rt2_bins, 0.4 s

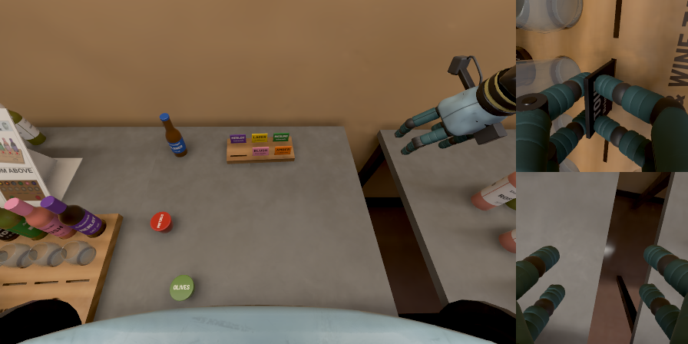R 422 -330 1125, 29 6 -96, 20 -98 0, 66, tips 19 -41 131, 19 41 131, -19 41 131, -19 -41 131. L 176 679 890, 43 -9 -90, -90 -9 -42, 0, tips 19 2 128, 19 -13 133, -19 -13 133, -19 1 125. Base. Head 0 57. Camera 121 1 1467, 54 0 -84, 0 -100 0

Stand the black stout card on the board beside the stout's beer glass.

0 128 128 128 128 128 128 104 128 128 128 128 128 128 128 128 128 128 128 128 128 124 122 145 130 128 255 128 128 128 128 128 128 128 128 128 128 128 128 128 128 128 128 128
